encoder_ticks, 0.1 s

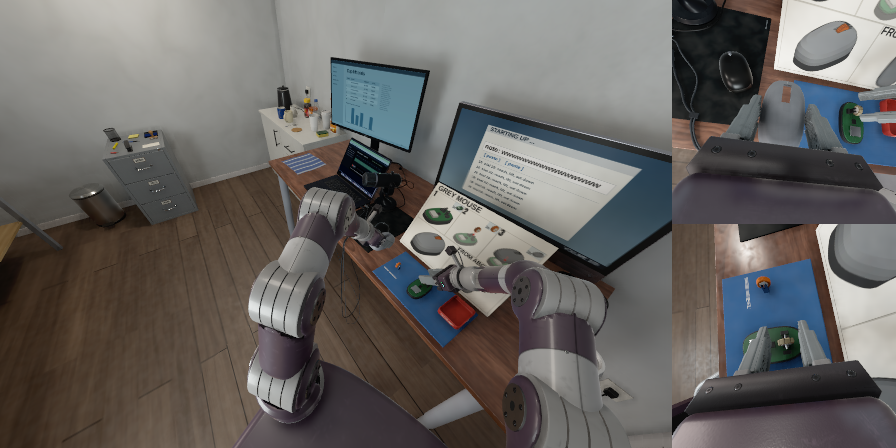R joints -10 59 1 84 75 36 60, 590 33 63, 25 62 -75, 92 -39 -1, 40. L joints 15 21 43 79 97 27 55, 604 229 134, 67 -29 -68, -39 -92 1, 61. Torso joints 675. Base. Camera 13 47 756, 61 41 -68, 56 -83 0
1933,2718,2062,3001,2901,2454,2727,40,2216,2288,2539,2946,3147,2352,2675,61,675,0,0,2048

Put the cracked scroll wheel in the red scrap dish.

1934,2735,2072,2990,2925,2449,2698,40,2216,2287,2539,2946,3147,2352,2675,55,675,0,0,2048
